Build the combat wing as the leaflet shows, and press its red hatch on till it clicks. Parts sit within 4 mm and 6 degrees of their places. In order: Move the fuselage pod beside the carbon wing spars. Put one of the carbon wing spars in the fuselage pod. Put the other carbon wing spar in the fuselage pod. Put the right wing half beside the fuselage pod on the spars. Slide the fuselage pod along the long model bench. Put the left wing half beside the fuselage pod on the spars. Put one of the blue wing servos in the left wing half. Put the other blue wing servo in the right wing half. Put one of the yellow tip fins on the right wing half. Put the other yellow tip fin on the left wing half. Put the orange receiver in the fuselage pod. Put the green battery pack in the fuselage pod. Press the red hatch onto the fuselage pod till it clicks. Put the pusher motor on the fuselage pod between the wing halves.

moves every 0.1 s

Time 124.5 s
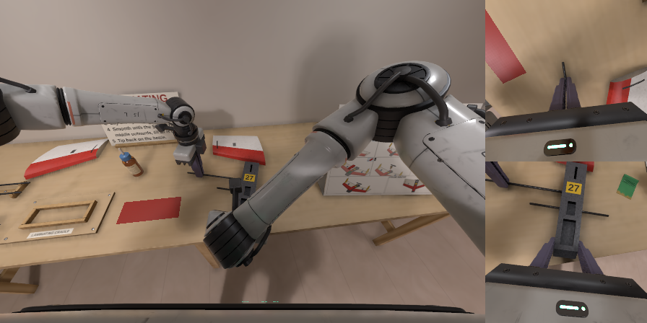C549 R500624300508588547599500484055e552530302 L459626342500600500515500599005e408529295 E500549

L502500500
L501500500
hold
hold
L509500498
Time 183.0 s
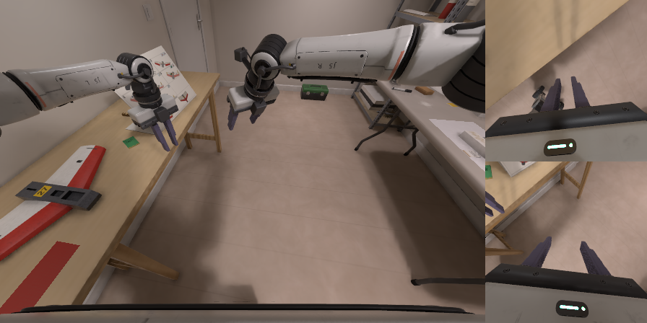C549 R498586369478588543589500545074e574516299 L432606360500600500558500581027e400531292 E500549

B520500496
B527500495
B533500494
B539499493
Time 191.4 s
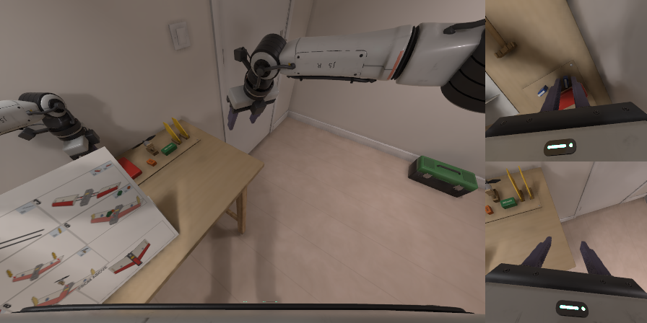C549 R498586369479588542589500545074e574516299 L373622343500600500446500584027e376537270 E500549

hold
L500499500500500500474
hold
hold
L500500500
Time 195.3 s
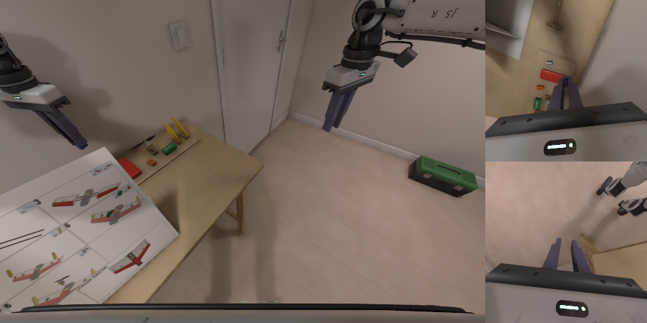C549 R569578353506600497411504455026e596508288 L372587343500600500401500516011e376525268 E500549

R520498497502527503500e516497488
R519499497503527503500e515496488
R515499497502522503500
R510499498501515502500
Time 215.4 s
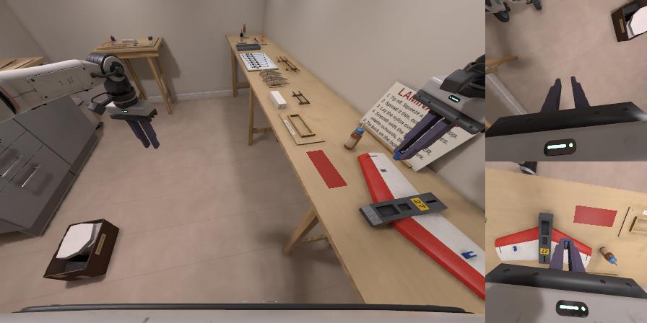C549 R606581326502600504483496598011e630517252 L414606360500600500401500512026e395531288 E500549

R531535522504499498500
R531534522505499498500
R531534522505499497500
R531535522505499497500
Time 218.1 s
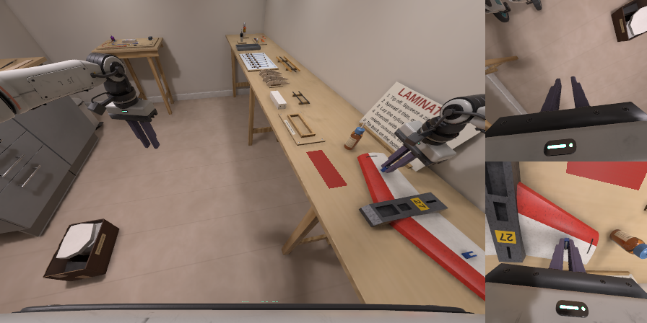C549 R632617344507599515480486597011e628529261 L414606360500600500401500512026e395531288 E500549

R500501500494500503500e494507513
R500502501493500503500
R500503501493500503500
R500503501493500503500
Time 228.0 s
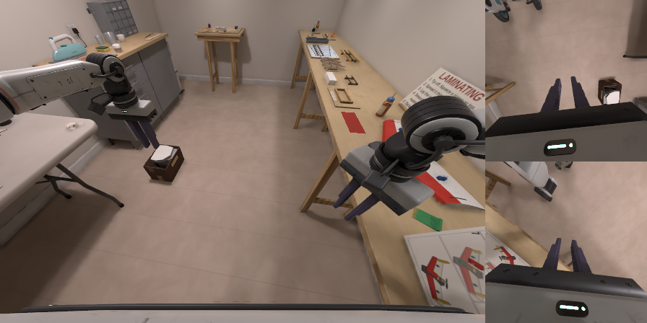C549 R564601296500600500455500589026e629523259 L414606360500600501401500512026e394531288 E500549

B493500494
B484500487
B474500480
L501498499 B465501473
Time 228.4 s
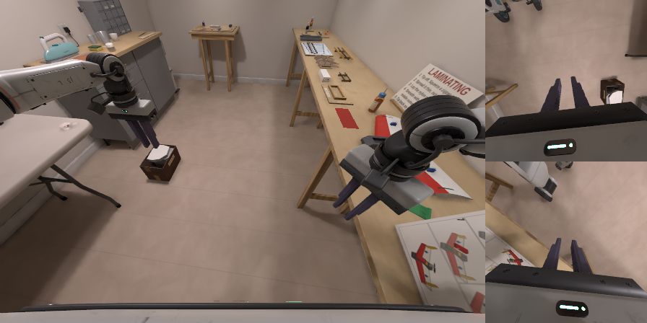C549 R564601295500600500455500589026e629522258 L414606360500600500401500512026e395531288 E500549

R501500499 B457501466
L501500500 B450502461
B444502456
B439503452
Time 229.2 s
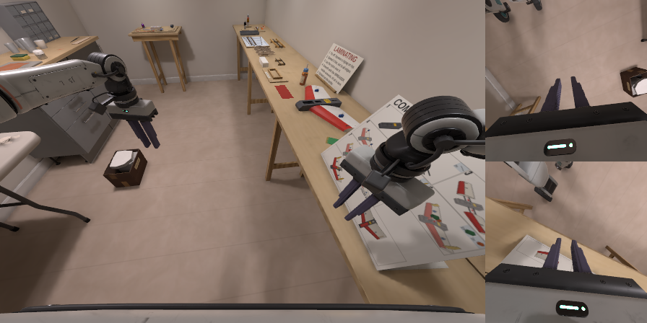C549 R565601295500600500455500589026e630523251 L415606361500600500401500512026e397531287 E500549

L500500500 B433504447
B436503449
R500500500 B440502452
B444502456
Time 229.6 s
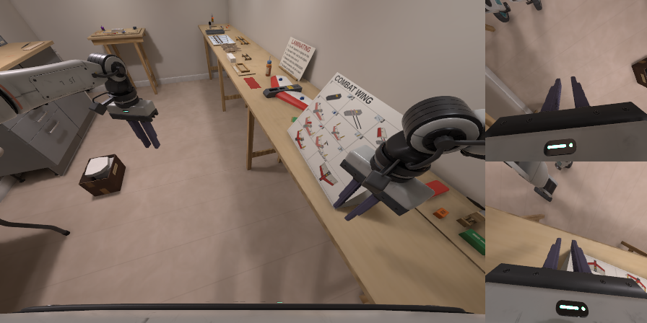C549 R565601295500600500455500589026e629523258 L415606361500600500401500512026e395531289 E500549

B450502460
B457502465
L499501501 B465501472
L499501501 B473501479
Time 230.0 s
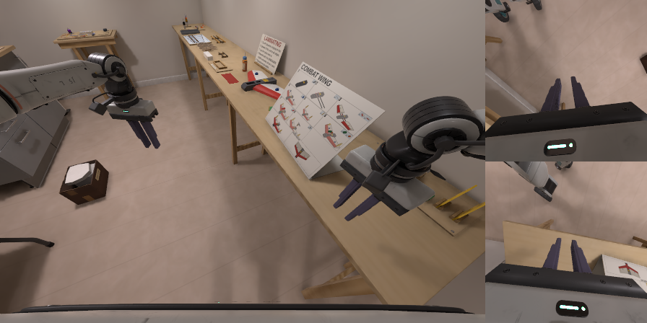C549 R565601295500600500455500589026e629523255 L415606361500600500401500512026e396531288 E500549

B482500486
R499500501 L499501500 B491500492
hold
L499501501
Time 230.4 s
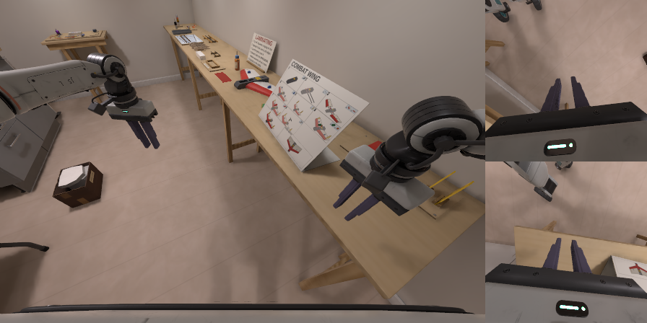C549 R564601295500600500455500589026e629523258 L414606360500600500401500512026e395531288 E500549

hold
hold
hold
hold
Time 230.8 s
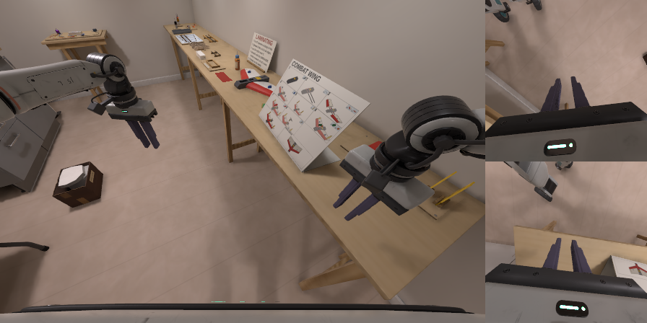C549 R564601295500600500455500589026e629523258 L414606360500600500401500512026e395531288 E500549

R502499500
R510492502
R520483504
R530476506
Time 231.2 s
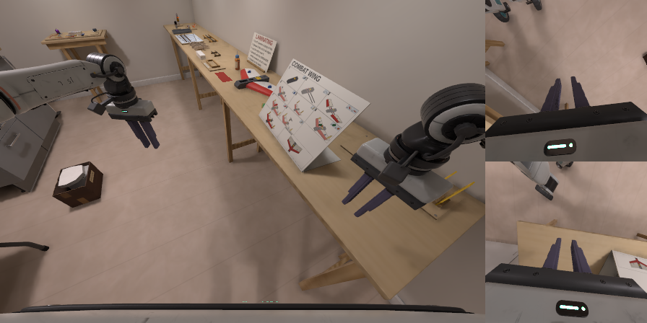C549 R571596296500600500455500589026e631523254 L414606360500600500401500512026e395531288 E500549

R537471507
R540468508
R540468508
R539469508
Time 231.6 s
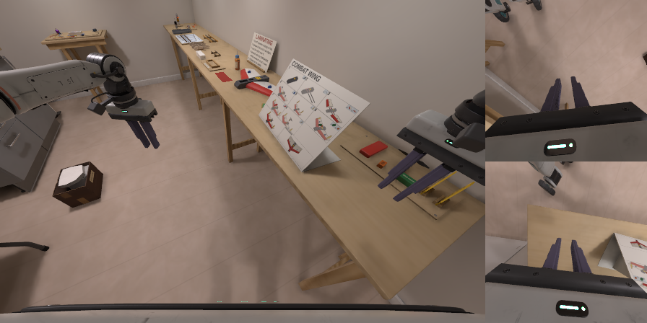C549 R588582300499600500455500589026e635527243 L414606360500600500401500512026e395531288 E500549

R539469507
R541470508500501499500
R542473509
R545479509
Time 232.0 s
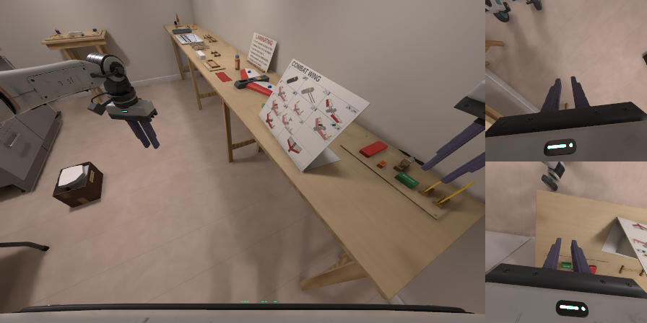C549 R606570304499600500455499589026e636528239 L414606360500600500401500512026e395531288 E500549

R548488509
R549500509
R548510510
R545520510
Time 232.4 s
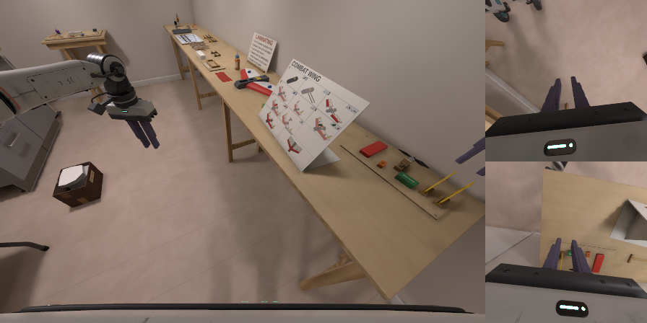C549 R627571308499600500455500590026e636529238 L414606360500600500401500512026e395531288 E500549

R543527509
R542531508
R541533508e499501501
R540533509e499498504
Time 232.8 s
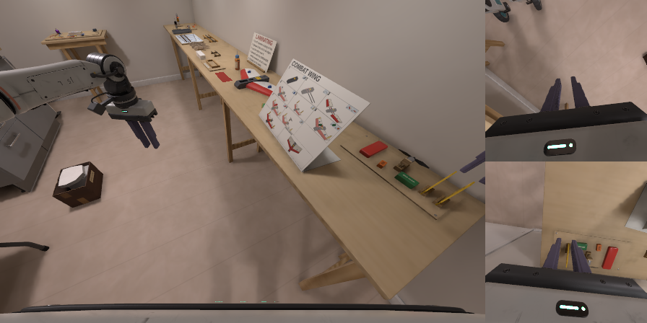C549 R645584311499600499456500590026e636531238 L414606360500600500401500512026e395531288 E500549

R540532509
R540533509
R538532509
R531526507500501498500
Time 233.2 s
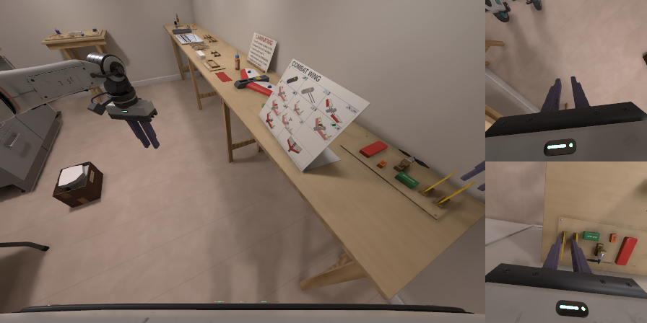C549 R662597314499600499456500590026e635530243 L414606360500600500401500512026e394531288 E500549

R522518505
R512510503501500499500
R504505502
hold
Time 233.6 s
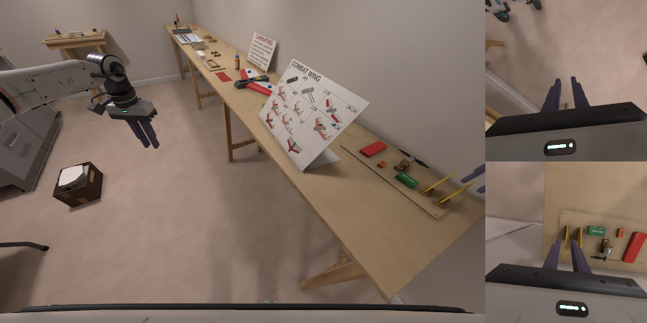C549 R666601315500600500456500590026e634530247 L414606360500600500401500512026e395531288 E500549

hold
R501500500
hold
hold
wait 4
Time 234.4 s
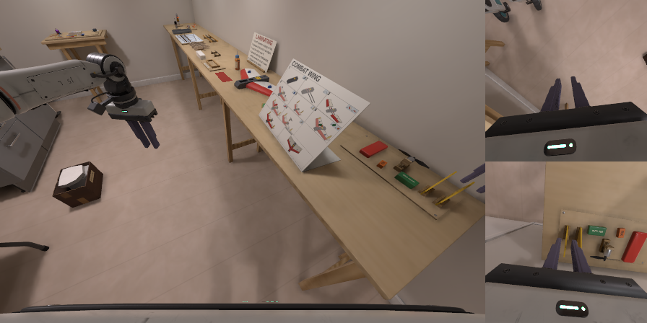C549 R666601315500600500456500590026e634530247 L414606360500600500401500512026e395531288 E500549

R499511500
R499522501
R500525500
R500523500
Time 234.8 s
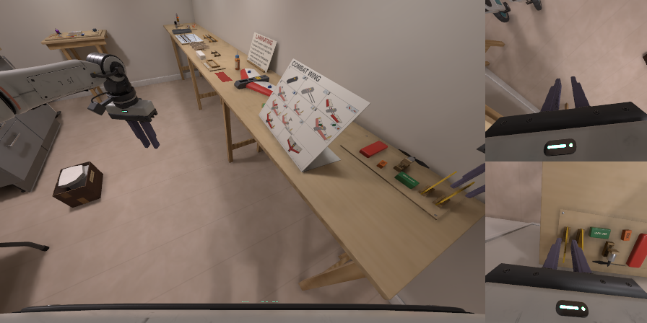C549 R666610315500600500456500590026e634532248 L414606360500600500401500512026e395531288 E500549

R500522500
R500520500
R500513500
hold
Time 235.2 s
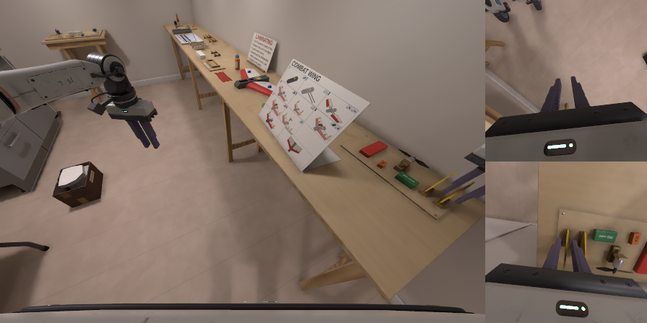C549 R666617315500600500456500590026e634534249 L414606360500600500401500512026e395531288 E500549

hold
R500499500500500500474
hold
hold
hold
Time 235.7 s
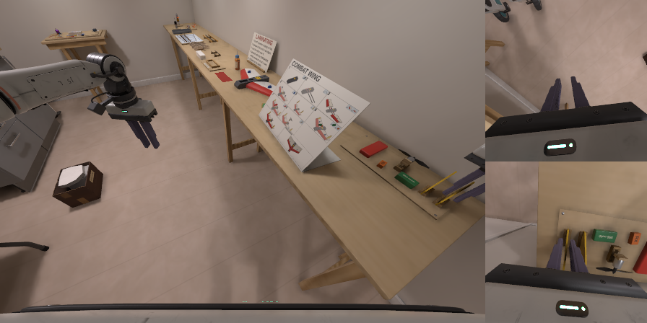C549 R666617315500600500456500590006e634534249 L414606360500600500401500512026e395531288 E500549

hold
hold
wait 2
R498486500
R494472499
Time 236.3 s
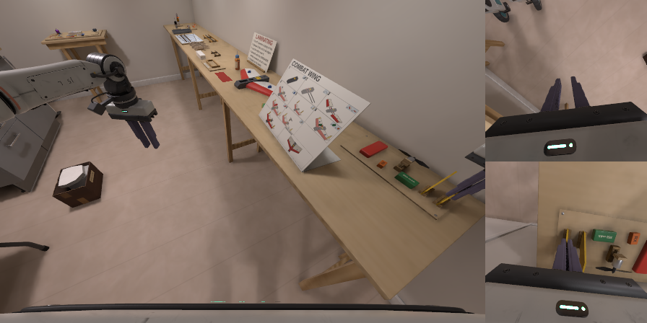C549 R666614315500600500456500590003e634533248 L414606360500600500401500512026e394531288 E500549

R483462497500501500500
R472458494499502500500
R467457493499503500500
R466457493500503501500
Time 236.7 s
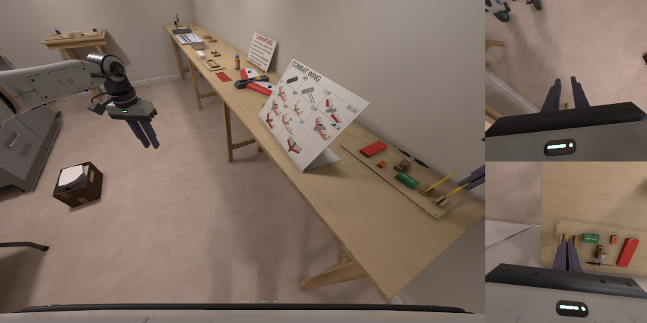C549 R655597313501600500459500591003e636532240 L414606360500600500401500512026e395531288 E500549

R466457494500503501500
R465457494499503501500
R465457493499503501500e499491501
R465457493499503501500e498487503
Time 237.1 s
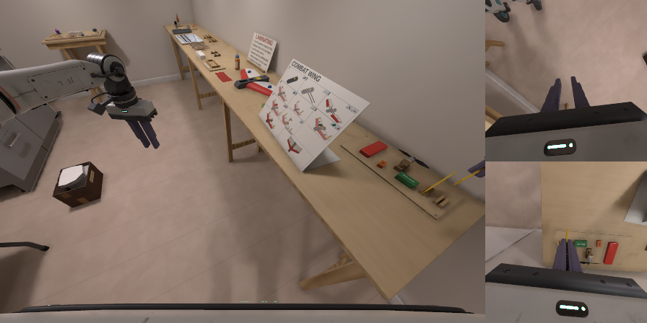C549 R641578310501600501463500593003e636530237 L414606360500600500401500512026e395531288 E500549

R465457493499503501500
R465457494499503500500
R461462493499503500500
R457469492499503501500e496481505
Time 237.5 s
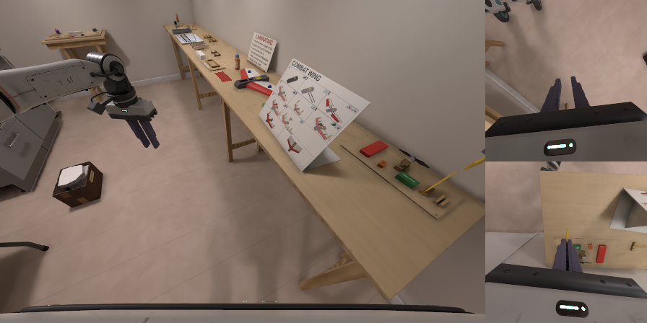C549 R625559307501600500467500594003e635524240 L414605360500600500401500512026e395531288 E500549

R453486491499503501500e497484501
R451505490500504501500e499493499
R454524491500504501500
R459535493500503502500
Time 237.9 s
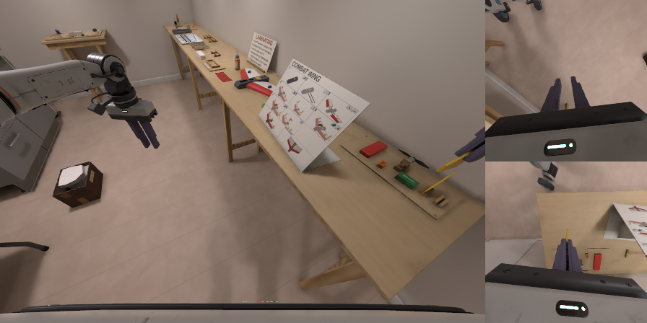C549 R605560303502600500473500596003e635521240 L414606360500600500401500512026e395531288 E500549

R463542493499503502500
R464544493500503501500
R465544493500503501500
R465543493500503501500
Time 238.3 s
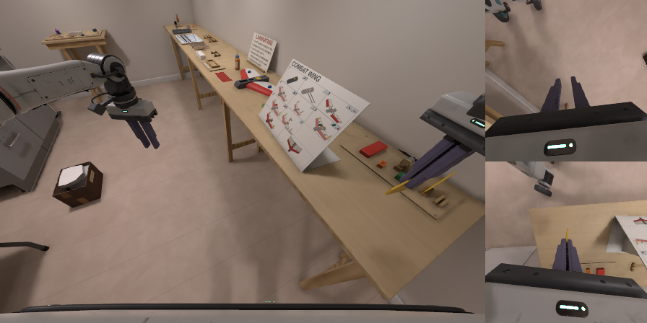C549 R589578300501600500477501597003e635523242 L414606360500600500401500512026e395531288 E500549

R465543494500503501500e496497514
R465544493500503501500e494498519
R465543493500503501500e493502524
R466541493501502501500e491501526
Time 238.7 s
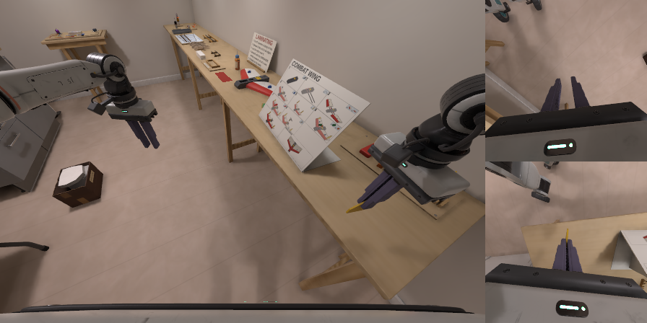C549 R574597297501600499482501598003e632522251 L414606360500600500401500512026e395531288 E500549

R472533495501502502500e490499523
R481523497
R490512499
R496505499500500500500
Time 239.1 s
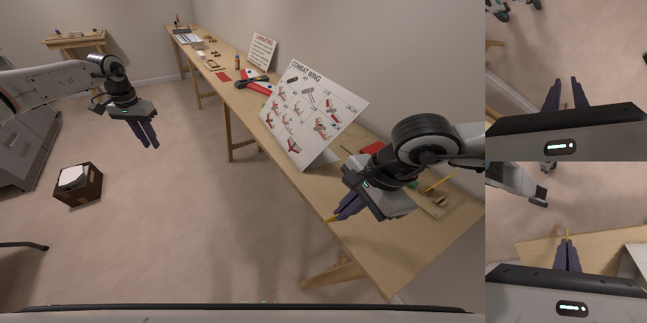C549 R565608295500600500484500599003e628522259 L414606360500600500401500512026e395531288 E500549

hold
hold
hold
B503500502
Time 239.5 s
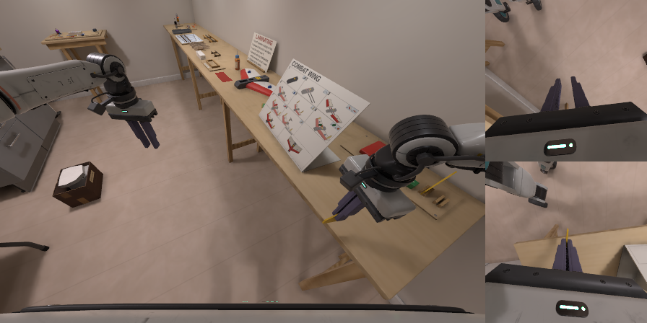C549 R564608295500600500484500599003e628522260 L414606360500600500401500512026e395531288 E500549

B509500507
B518500515
B528501523
L499501501 B538501531
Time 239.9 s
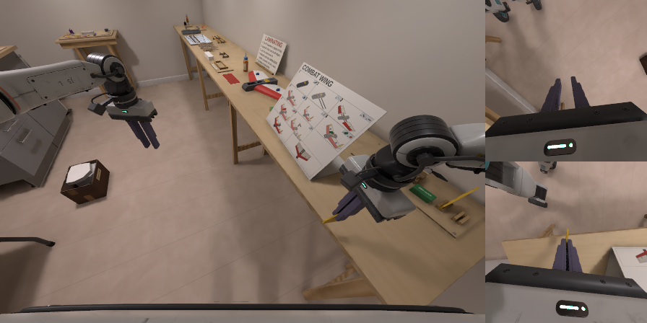C549 R564608295500600500484500599003e628522256 L414606361500600501401500512026e395531287 E500549

R499501502 B546501537
B552502543
R500500501 L499501500 B558503548
B562503551
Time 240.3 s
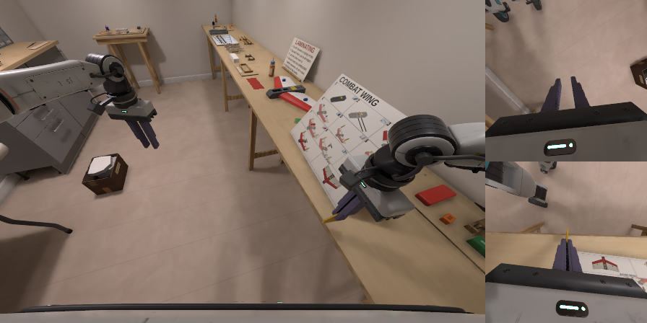C549 R564608295500600500483500599003e629522254 L414606360500600500401500512026e396531287 E500549

B565503554
B567503555
B568504556
B567504555
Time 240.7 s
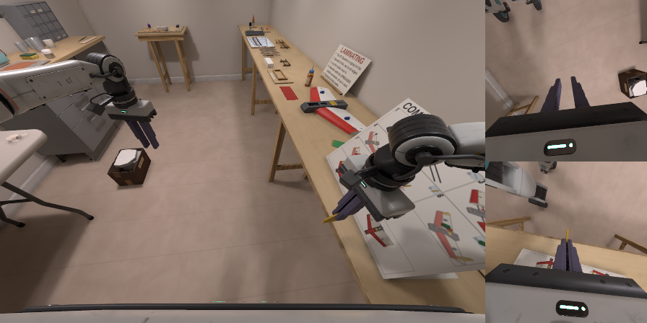C549 R564608295500600500483500599003e629522253 L414606360500600500401500512026e396531286 E500549

R499500500 B564503552
B559503549
B554502545
B548502540
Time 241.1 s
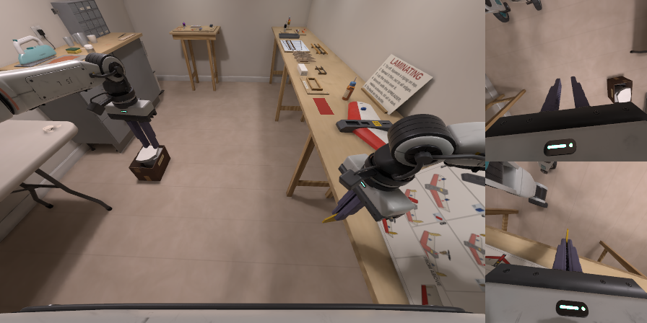C549 R564608295500600499484501599003e628522255 L414606360500600500401500512026e395531286 E500549

B541501533
L501499500 B532501526
B523500519
B513500512
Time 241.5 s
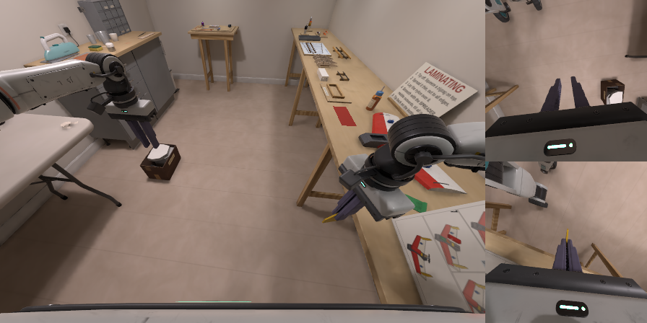C549 R564608295500600499484501599003e628522260 L414606360500600500401500512026e395531288 E500549

R501499498 L501499499 B505500504
B505500499
B511500496
R500501502 B520500494
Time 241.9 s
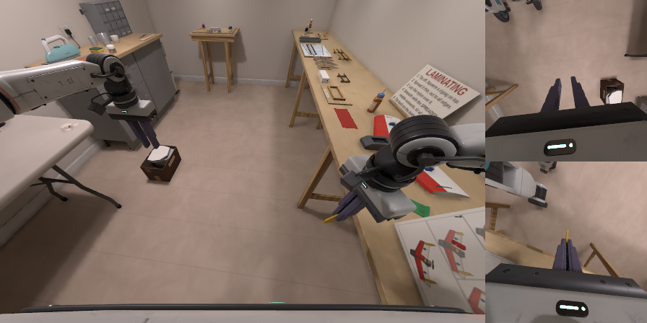C549 R564608295500600500484500599003e628522259 L414606361500600501401500512026e394531287 E500549

B528500491
B536500489
B542499488
B547499486
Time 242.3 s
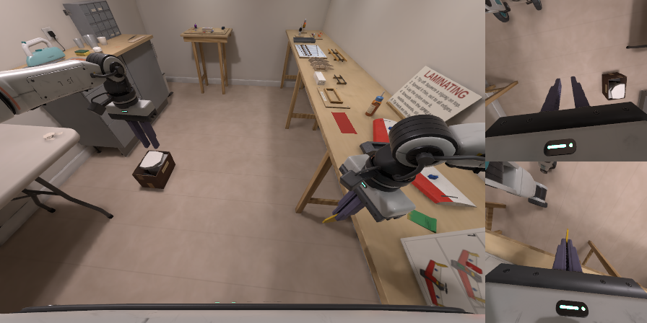C549 R564608295500600500484500599003e628522258 L414606360500600500401500512026e394531285 E500549

B553499484
B558499483
B562499482
B565499480
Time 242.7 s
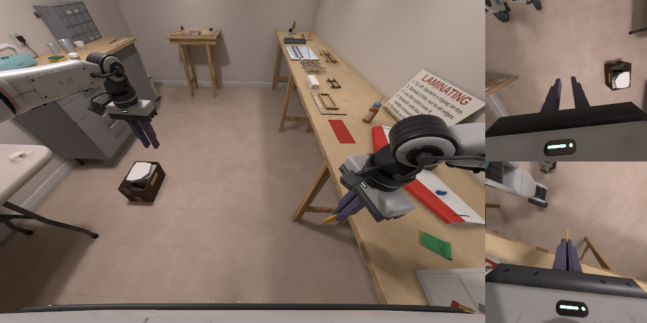C549 R564608295500600500484500599003e628522257 L414606360500600500401500512026e394531284 E500549

L501500501 B567499479
B569499479
B570499479
B571499479
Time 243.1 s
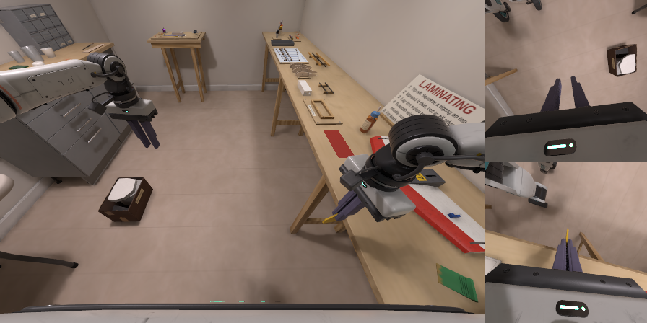C549 R564608295500600500484500599003e628522257 L415606361500600500401500512026e394531283 E500549

R501500499 B570498479
B568498479
B566499480
B563499481
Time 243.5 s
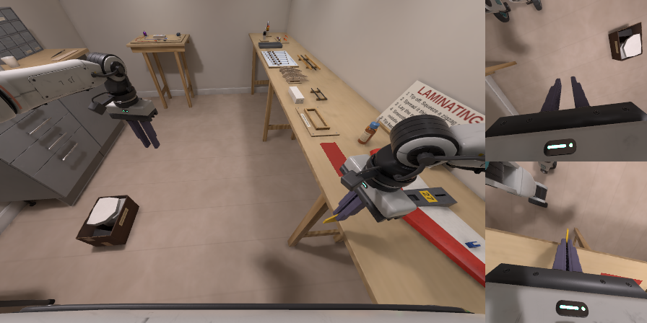C549 R565608295500600500484500599003e628522257 L415606361500600500401500512026e394531284 E500549

R499500501 L499500499 B559499482
B555499484
R500500499 B550499485
L499500500 B544500487
